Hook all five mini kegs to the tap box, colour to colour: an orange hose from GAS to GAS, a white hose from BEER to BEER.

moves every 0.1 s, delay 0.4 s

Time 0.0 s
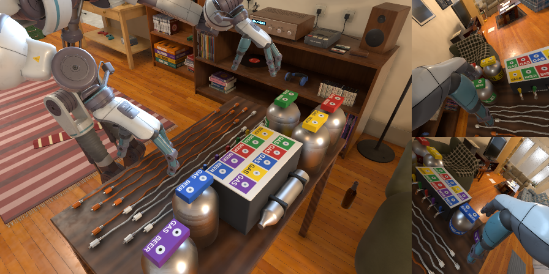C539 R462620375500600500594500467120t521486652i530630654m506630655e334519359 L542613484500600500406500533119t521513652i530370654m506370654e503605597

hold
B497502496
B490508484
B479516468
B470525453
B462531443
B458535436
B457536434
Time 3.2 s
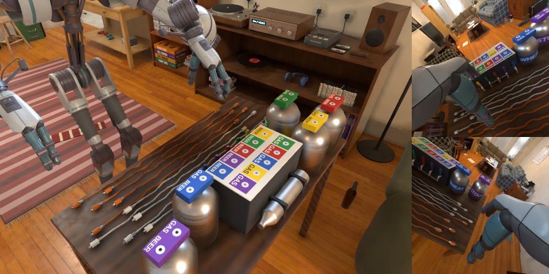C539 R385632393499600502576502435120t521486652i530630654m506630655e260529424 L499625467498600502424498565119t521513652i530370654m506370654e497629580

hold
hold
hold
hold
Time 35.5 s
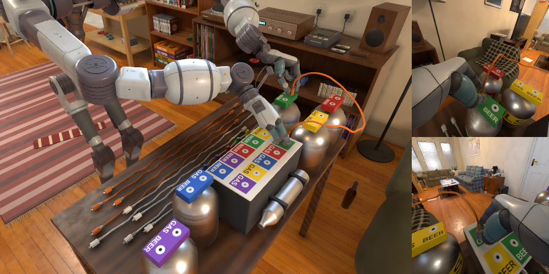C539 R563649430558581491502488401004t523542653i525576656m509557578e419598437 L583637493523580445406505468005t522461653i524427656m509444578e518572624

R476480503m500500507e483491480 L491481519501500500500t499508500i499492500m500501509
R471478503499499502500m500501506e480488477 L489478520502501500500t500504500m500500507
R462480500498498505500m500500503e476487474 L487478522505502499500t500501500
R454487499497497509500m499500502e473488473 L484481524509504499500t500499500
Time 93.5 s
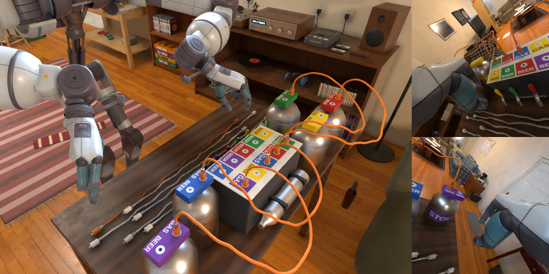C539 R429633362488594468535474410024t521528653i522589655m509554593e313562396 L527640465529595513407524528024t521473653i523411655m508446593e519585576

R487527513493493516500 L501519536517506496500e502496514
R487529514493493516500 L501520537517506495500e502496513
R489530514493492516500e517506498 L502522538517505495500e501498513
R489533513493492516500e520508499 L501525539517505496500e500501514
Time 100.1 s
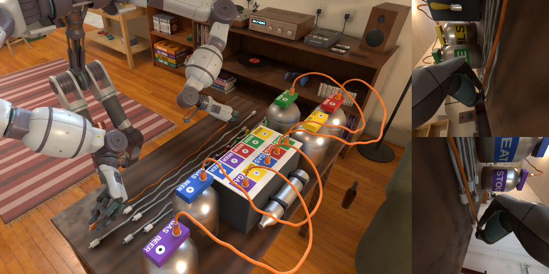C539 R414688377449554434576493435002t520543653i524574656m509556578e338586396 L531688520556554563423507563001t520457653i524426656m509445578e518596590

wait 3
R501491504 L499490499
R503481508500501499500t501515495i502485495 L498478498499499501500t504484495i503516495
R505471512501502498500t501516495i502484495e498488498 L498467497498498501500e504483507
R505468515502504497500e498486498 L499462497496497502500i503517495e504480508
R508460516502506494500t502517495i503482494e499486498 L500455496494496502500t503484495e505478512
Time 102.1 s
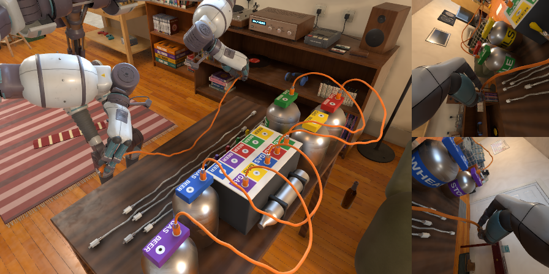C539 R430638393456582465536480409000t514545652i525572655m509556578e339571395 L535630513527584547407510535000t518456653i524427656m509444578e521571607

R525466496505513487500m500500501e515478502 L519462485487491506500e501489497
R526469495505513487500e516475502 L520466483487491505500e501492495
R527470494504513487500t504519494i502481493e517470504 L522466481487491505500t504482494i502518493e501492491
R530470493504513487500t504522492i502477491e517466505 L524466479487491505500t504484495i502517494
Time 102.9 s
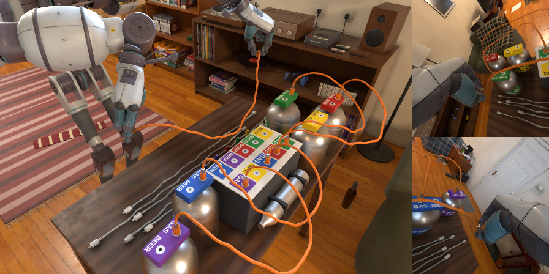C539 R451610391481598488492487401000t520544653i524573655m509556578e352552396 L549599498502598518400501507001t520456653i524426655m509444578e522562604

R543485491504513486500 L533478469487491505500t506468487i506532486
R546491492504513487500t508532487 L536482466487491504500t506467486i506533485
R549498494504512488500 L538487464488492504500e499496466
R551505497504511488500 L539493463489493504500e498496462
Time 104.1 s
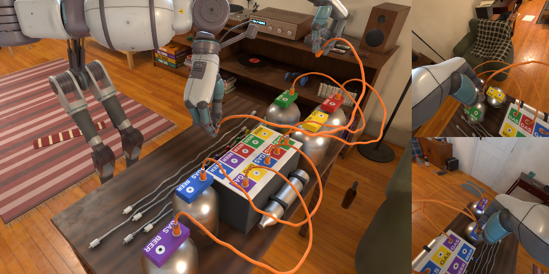C539 R508608387523597502450514414000t518545653i525573655m509556578e394548412 L590588457484595474404479481000t519455653i526426656m509444578e518559563

R519536522488499489500 L501547517488500489500
R514534517490499490500t509530488i505471487 L498541516489500490500e502531546
R510533513492500492500t508525491i503476491 L497538513491500492500t509468487
R508530509494500494500t508519494i503482494m500500499e507516506 L497532508494500494500t509471488i504531486
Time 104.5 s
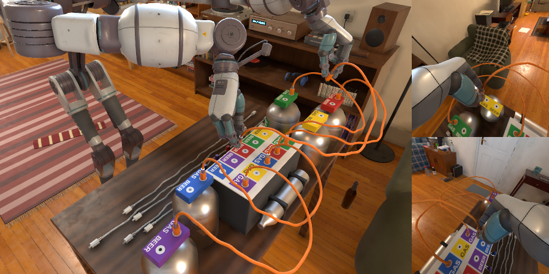C539 R522623395534593489451508413000t518545653i525573655m509556578e403558416 L598608457496593463402488483000t519454653i526426656m509444578e520573574

R506525506495500496500t507516495i503485495e506512505 L498528506496500497500t508477492i502525491m500500499
R504518503 L499520504497500498500t507484495i501518494m500500498
R502514503498500499500t504516495 L498516503498500499500t506484495i502516495m500500499
R501506501499500499500 L499506501t504484495
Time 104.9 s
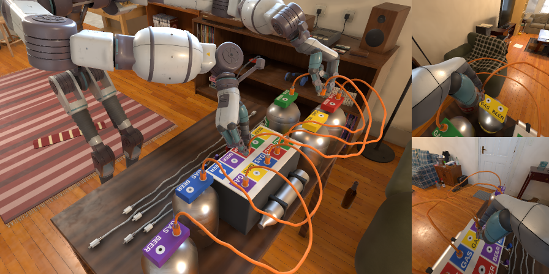C539 R527636400544587478452503412000t519544653i524574656m509556578e406566419 L598623462506587451401498484000t520455653i525426656m509444578e520584589

Lt500484495i503519494m500500501
L500501500
hold
hold
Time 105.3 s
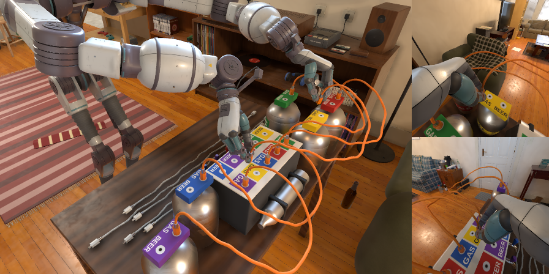C539 R529641401546585475452501412001t521544653i525574656m509556578e408569420 L598629463508585449401499484001t523456653i524426656m509444577e520588592

hold
L501499500
hold
Rt502516495m500500501
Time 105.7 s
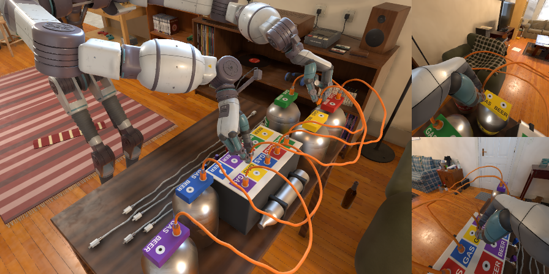C539 R528642401547585475452501412001t521544653i525574656m509556578e407569420 L598630463508585449401499484001t521456653i524426656m509444578e520588592

hold
hold
hold
hold
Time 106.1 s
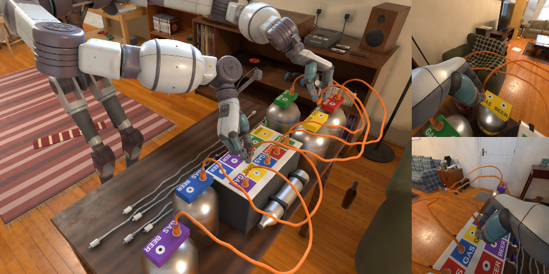C539 R528641401547585475452501412001t521544653i525574656m509556578e407569420 L598629463508585449401499484001t521456653i524426656m509444578e520588592

hold
hold
R508503497499500498500 L499503491498500498500
R515505494498500497500t503519494i502481493 L498506482496501496500t503480493i504522492
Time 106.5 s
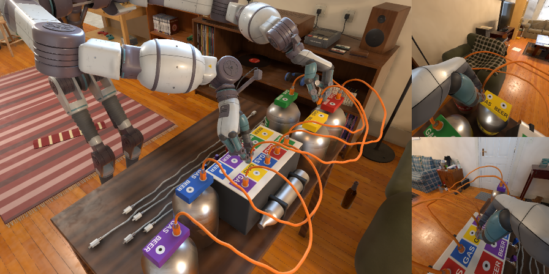C539 R528641401546585475452501412001t520544653i525574656m509556578e407569420 L598629463508585449401499484001t521456653i524426656m509444578e520588592

R516508494498500498500t503520493i502480493 L499509480496501496500t503477492i504525491
R512507494498500498500i503480493 L501508485496500497500t503479493i504523492
R506507496 L502506492e499502495
R501506496 L502505497499500499500
L502502499
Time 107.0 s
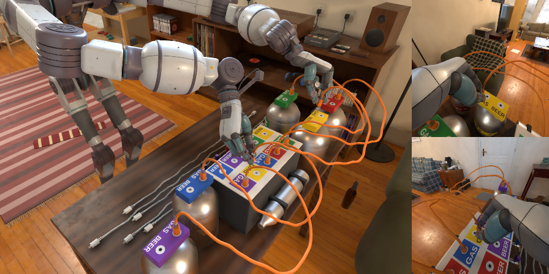C539 R532643399548584474452501412000t520544653i524574656m509556578e410571422 L597631458510584446401502484001t521456653i524426656m509444578e519591589

hold
R500501500 L500501500
R500500500
hold
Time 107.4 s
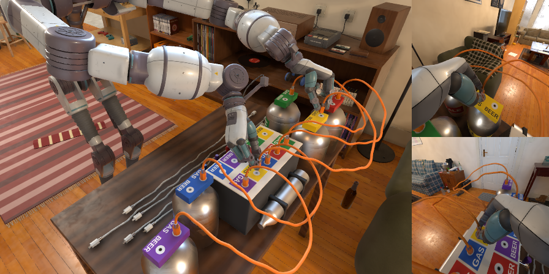C539 R535645397549583473452500412000t519544653i525574656m509556578e411573423 L599633455512582444401504484001t521456653i524427656m509444578e519592587

hold
hold
hold
hold
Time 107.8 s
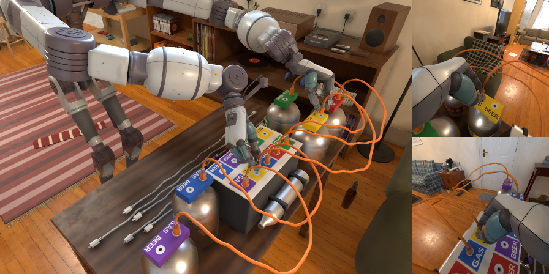C539 R534646397549583473452500412000t519544653i525574656m509556578e411573423 L599634455512582444401504484001t521456653i524427656m509444578e519592587

hold
R500502499 L500501500
R500504499 L501503500
R500505498e501500501 L502505500
R500504498e501499501 L502505499
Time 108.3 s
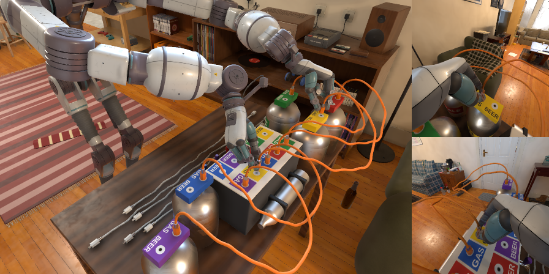C539 R534646397550583473452500412000t519544653i525574656m509556578e411573423 L599634455512582444401504484001t521456653i524427656m509444578e519592587

R500504498 L501505499
R500506499 L501506499
R501507499t503522493i503478492 L501508500t504477492i504524490
R501508500t504526490i504474489 L501509499t504473490i505528488
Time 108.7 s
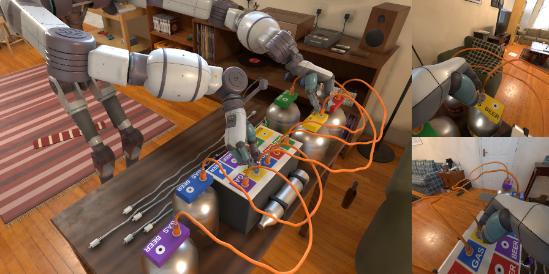C539 R534647397550583473452500412000t519544653i525574656m509556578e412573424 L599635455512582444401504484001t521456653i524427656m509444578e518592587

R501508500t504529488i504470487 L502509499501500501500t504469488i505532486
Rt505533486i505466485 L502508499t505465485i507535484
R502507498t505536483i503463482 Lt506462483i508539481
Rt508539481i504460479 Lt506458480i508542478
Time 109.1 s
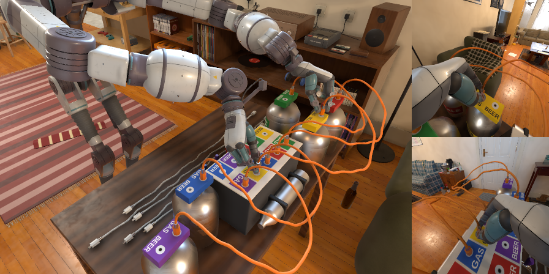C539 R534648397550582473452500412000t520545653i525574656m509556578e412574424 L599636455512581443401504484000t521456653i524427656m509444578e518593586

hold
hold
hold
hold
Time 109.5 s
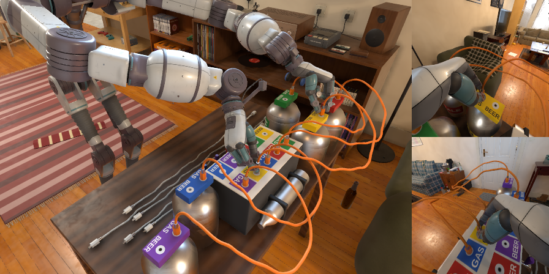C539 R534648397550582473452500412000t517546652i525573655m509556578e412575424 L599636455512582444401503484000t521456653i524427656m509444578e518593586

hold
hold
hold
hold
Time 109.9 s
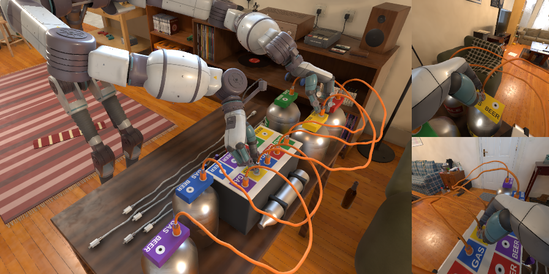C539 R534648397550582473452500412000t517546652i525573655m509556578e412575424 L599636455512582444401503484000t521455653i525427656m509444578e518593586

R501510498501501502500 L502511498
R502514497 L503515498
R502517498 L503518498
R502519497 L503519498502500501500
R502520497501500502500t509538482i508459478 L503521497
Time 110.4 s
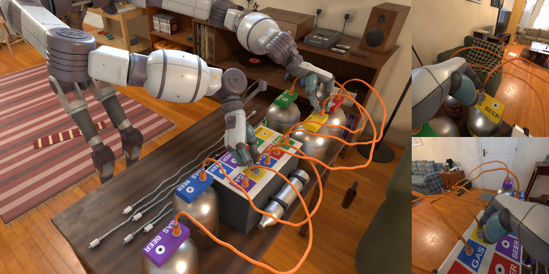C539 R534648397550582473452500412000t517546652i525573655m509556578e412575424 L599636455512582444401504484000t521455653i525427656m509444578e518593586

R503521497 L504523497
R502520497 L504524497
R502520498 L503521497502500502500
hold
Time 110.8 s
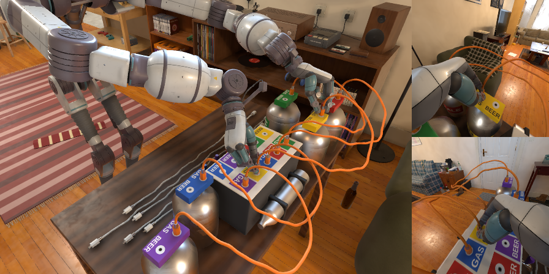C539 R534650397550582473451500413000t518546652i525574655m509556578e413576425 L599637455512582444401504485000t521455653i525427656m509444578e518594585

hold
hold
R503520498
R502519498t506527489i505470487 L503520497t503471488i505532486
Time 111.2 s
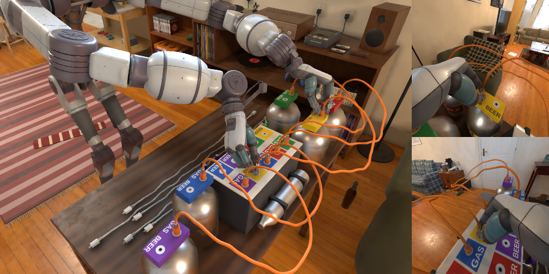C539 R534650397550582473452500413000t518546652i525573655m509556578e413577425 L599638455511582444401503485000t522455653i525427656m509444578e518594585

R501513498501500501500t501508497i501491497 L502514498501500501500t501491497i501510497
R501507498t500499500i500501500e498496497 L502507499501500500500t500501500i500499500
R500502498500500500500 L502503500500500500500e501497504
R500496498t499500500 L502496500t499501500e501494503
R500494499t499500500i500501500 L501494500t499501500i500500499e501494501
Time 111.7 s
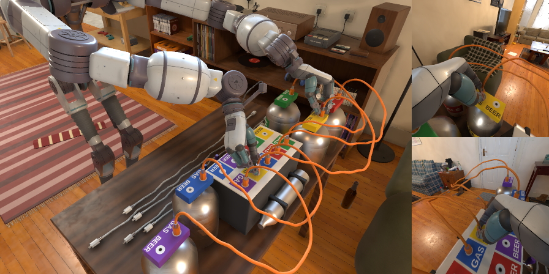C539 R534650397550582473452501412000t519545652i524574655m509556578e412577425 L599638455511582444401503485000t522455653i525426656m509444578e518594585

R499494500t501499500i500503500 L499493501t500501500i500497500
R495491502t502494500i499506500m500500502 L499492505t500505499i499494499m500501505
R491490504t504490500i499508499m500500507 L498490510t500510499i498492499m500502509
R487488507t503487500i498509499m500501508 L496488515t500511500i498491499m500502509
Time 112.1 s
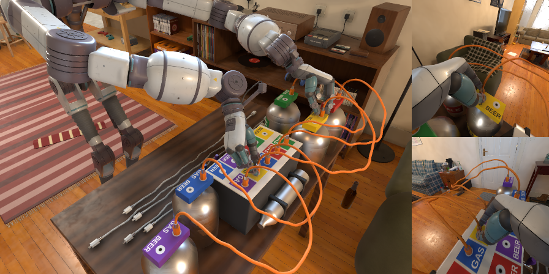C539 R534649396550582473452501412004t518542653i524575656m509556579e411574423 L600637455511582443401503485004t521459653i525425656m509444578e518593587

R484485509i498508499m500500507 L495483519t500510501i498492500m500502506
R480478510500500501500i499505500m500500505e484483487 L493477521501500500500m500501504
R475475510500499503500e483479486 L488473523503501499500t500503500m500500503
R468473508499495508500m500500502e479475484 L477473522507503498500m500500503
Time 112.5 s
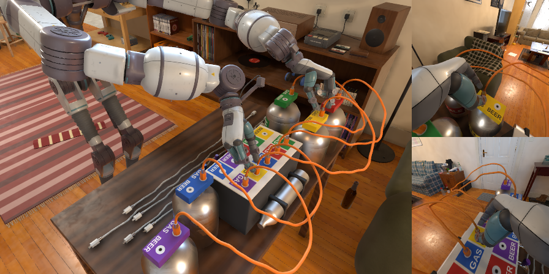C539 R531644398550582473452500412018t521532653i523584655m509556585e408571421 L599632459512582443401503485016t521467653i523416655m509446586e519591591

R462478506498492513500m500500502e476476483 L468479521512505497500m500499502
R460483502497491516500e476476485 L463487520515506496500m500499502
R460491501496491517500m500499502e478480487 L463496520516506496500
R463497500496490517500e480482489 L466503520516506496500
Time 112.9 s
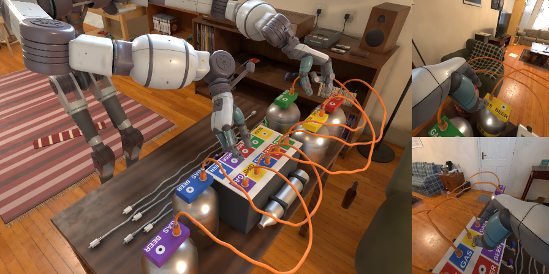C539 R519632402546585473456496410025t521527653i522589655m509556590e401563415 L592620469513585448401507487023t521473653i522411655m509447591e520586601

R465502500497490518500e482485491 L470508521517506497500
R466502499497491518500m500499501e484485493 L473509520517506497500
R467505499497491518500e486487494 L475512521517506496500
R468509499496490517500e488490495 L477517521517506496500
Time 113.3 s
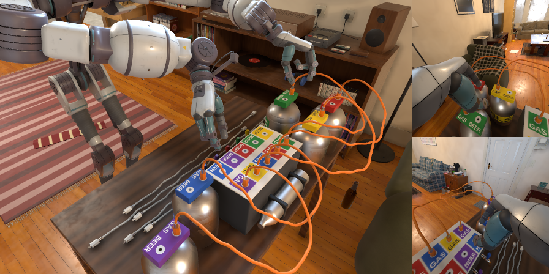C539 R504629403531591474469484406025t521527653i522589655m509555592e391554409 L579618478515592464401515496024t521473653i522411655m509446592e520581609

R470509498496490517500 L480517520517506496500
R472508498497490517500 L483515520516506496500
R472513499497491517500 L483519521516506496500e499497506
R473513499496491517500 L485519520516506496500e500496505
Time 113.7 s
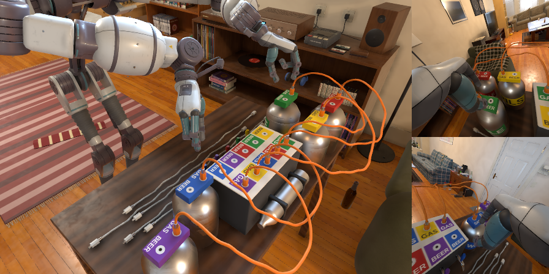C539 R489630403512595472487474404025t521527653i522589655m509554593e385549406 L569623488520597485403521509024t521473653i522411655m509446592e520579614

R474513498496490517500 L486519520516506496500
R473516498497490517500e495493499 L488522521517505496500
R474516497497491517500 L489522520516505496500
R475517498496491517500 L489523520516506496500
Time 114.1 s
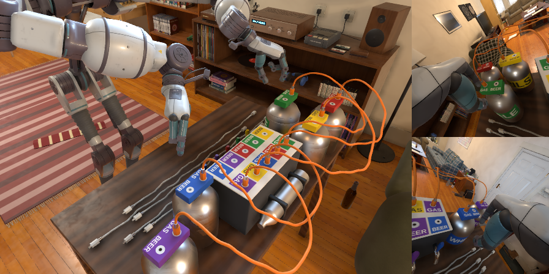C539 R477634402493594468508468406025t521527653i522589655m509554593e381546405 L562629497526596504406525522024t521473653i522411655m509446592e519578616

R475520498496490517500 L490525521516506496500
R475520499496490516500 L492524521516506496500
R475521498497491516500e500499500 L492525521516505496500
R474523498497491517500e504499502 L492526521516505496500
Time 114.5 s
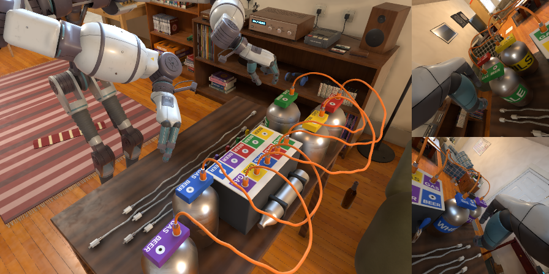C539 R465640401476589461529468410025t521527653i522589655m509554593e379544405 L558638507533591523410524536024t521473653i522411655m509446592e519578618

R475524497496490517500e502504500 L493528521516506496500
R475527497496490516500e497518496 L494530523516506496500
R474530498497491516500e494525494 L495532524516506495500
R474532497497491516500e490530492 L496532523516505495500
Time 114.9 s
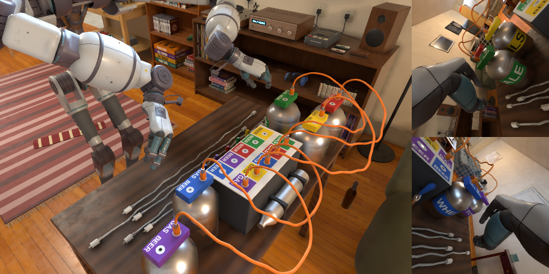C539 R454649400462579452548473417025t521527653i522589655m509554593e379544405 L555648516542582540415520548024t521473653i522411655m509446592e518581619

R476533497497491515500e493530494 L497533523515505496500e499508499
R478536497497492514500e492535494 L497536522513505497500e499509499
R482532497497493512500e488537495 L499533519511504497500e498509499
R485531498498495508500e488537496 L499532516508503498500e498511498
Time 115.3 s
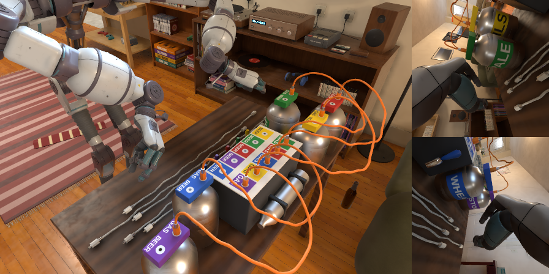C539 R443659399452567443565482426025t521527653i522589655m509554593e377552403 L554660527551568553421514559024t521473653i522411655m509446592e518584620

R489527498499497505500e494526499 L500527512505502499500e498510498
R493523499e498519500 L500523508e499509499
R497516500e496516500 L501516505
R498509500e495512499 L500509503500500500500
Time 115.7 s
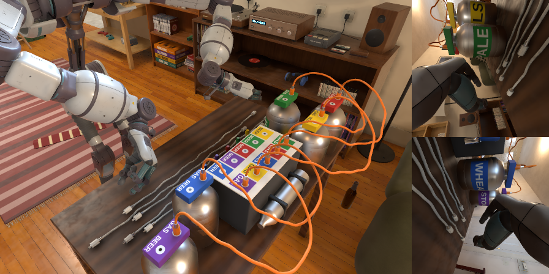C539 R435673398448556436574492433025t521527653i522589655m509554593e373567401 L553673535558556560425508565024t521473653i522411655m509446592e517588619

R499503499
hold
hold
hold
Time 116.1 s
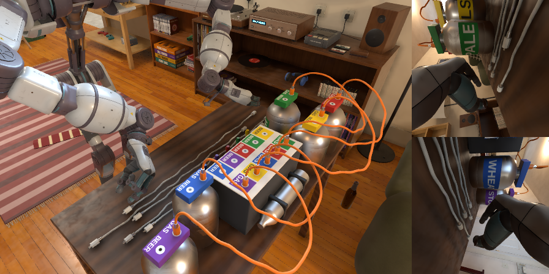C539 R433680397447555435575494434025t521527653i522589655m509554593e371574401 L554680538558554560425507566024t521473653i522411655m509446592e517590619

R500503500t500499500 L501503500i500501500
R500516500499499500500t500503500i500496500 L504516498500499500500t500496500i500504500
R500529500t500506500i500493500e503527505 L506529496500498500500t500493500i500505500
R500532500t500510500i500495500e497533504 L505532496t500495500i501506500
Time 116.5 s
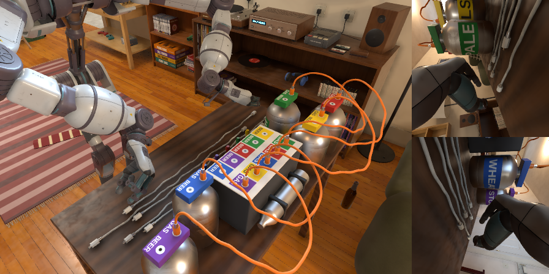C539 R433680397447555435575493434025t521527653i522589655m509554593e371574401 L553680538558554560425507566024t521473653i522411655m509446592e517591619

R501524498t500503500i501495500e496524503 L503523497t500496500i501506500
R500514499t500502500i501496500 L500514500t500497500i501505500
R499507501t500502500 L499507501t500497500
R498503502i500498500 Li500503499
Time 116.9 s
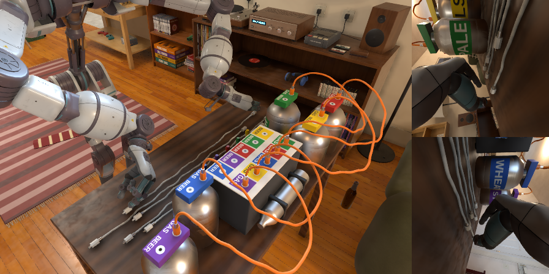C539 R433689397447554434575493434016t521532653i523583655m509554593e371582402 L555689537557554562424507565016t521467653i523416655m509446592e516595615

R497502502500500500500t500499500 L500502500t501488497i502513496m500500498
R497501502t501506499i501492498m500500498 L500502500t500498500i499500500m500500501
R498502502t500500501i500499500m499500500 L500502500t500495499i500504500m500500499
R498504501t500501500i500498500 L500504500t499505501i499493502m500500501
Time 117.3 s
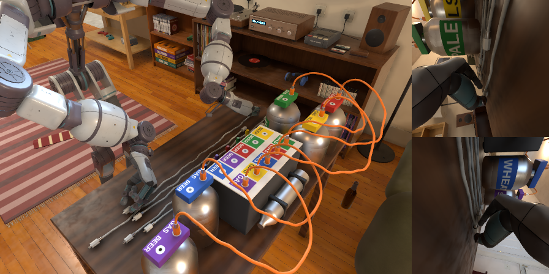C539 R433693397448554434575493434011t522536653i524579655m509554593e371586403 L555693537557554561424507565011t521465653i524421655m509446593e516597613

R499506501t500508498i501492498m500500498 L500506500
R500508500t499500500i500503500m500500501 L500507500
R500508500i499505501 L500506499
Ri499507501 L500504499
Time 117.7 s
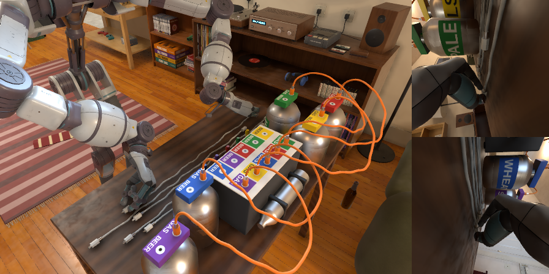C539 R432694398448554434575493434009t522537653i524577655m508554592e371587403 L555694537557554561424507565003t522459652i524426654m509446592e516598613

Rt502497501i499504501 Lt502500501
Rt503497501 Lt503500501
Rt504496501
Rt503499501i500500501 Lt503499500i500501500
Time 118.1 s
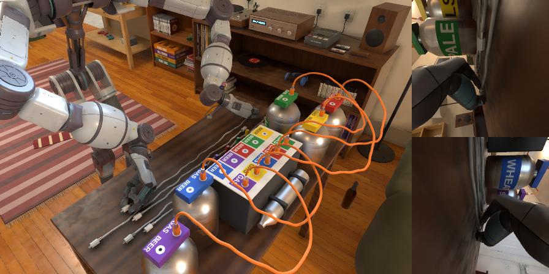C539 R432696398448554434575493434007t519539652i523578654m508554593e371588403 L555696536557554561424507565009t519463653i523421655m509446593e515599612

Rt503503501i501495500 Lt503495500i501505500
Ri501494500
Rt502505500i501492499 Li501506500
Rt502506500i501492499 Lt502495500i501507500
Rt502506500i501491499 Lt502495500i501507500
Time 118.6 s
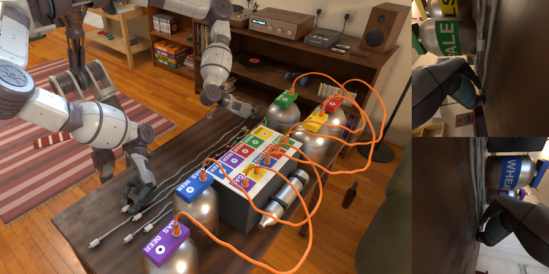C539 R432696398448554434575493434008t519539653i523579656m508554593e372588403 L555696536557554561424507565008t519462653i523421655m509446593e515599612

Rt502501500i501495499 Lt502495500i501509499
Rt503509497i502488496m500500498 Lt502495498i501509497
Rt504517494i504479493m500499496 Lt503487496i503517494m500500497
Rt504524491i505473489 Lt504478492i505525490m500501496
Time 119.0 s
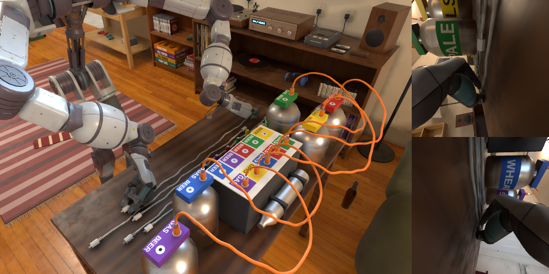C539 R432696398448554434575492434002t519543654i523576656m508554593e372588403 L555696536558554561424507565002t520458654i523424656m509446593e515599612

Rt504522492m500500496 Lt504477492i505527490
Rm500500496 Lm500500496
Rm501500496 Li503527489m500500496
R499501500m501500496 L499503501m500500496
